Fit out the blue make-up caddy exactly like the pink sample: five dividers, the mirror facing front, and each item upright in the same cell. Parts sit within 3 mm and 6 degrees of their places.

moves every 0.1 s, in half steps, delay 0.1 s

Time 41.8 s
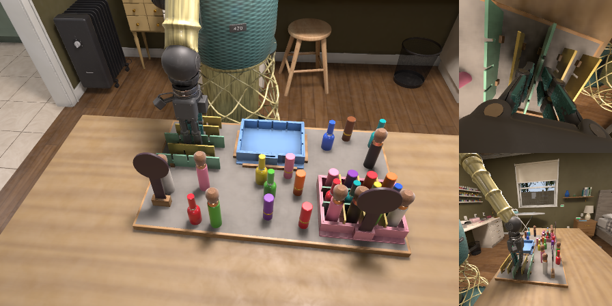C546 R468655416500600500512500599018e477498483

hold
hold
hold
R500492500
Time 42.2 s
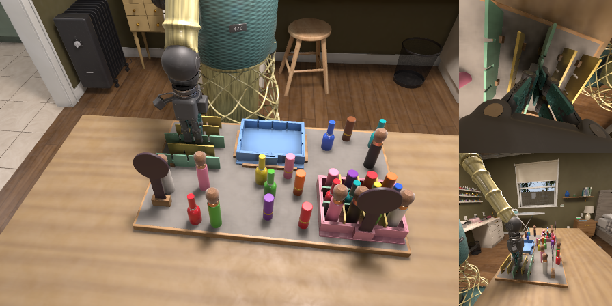C546 R468655416500600500512499599003e477498483

R500480500
R507464502
R520446501e509480543
R545440502501500501500e504476548
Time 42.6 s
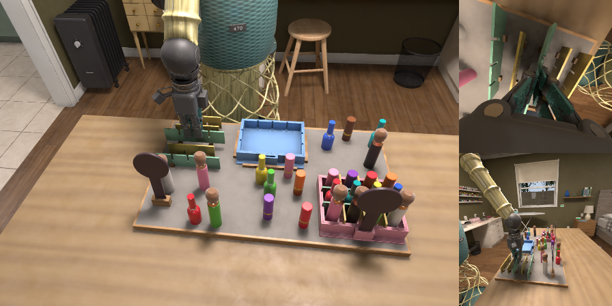C546 R469649416500600500512500599003e478496487

R578446505e498478542
R600458506501500501500e494482529
R609470506500500503500e487488512
R612478506500500503500e491496502
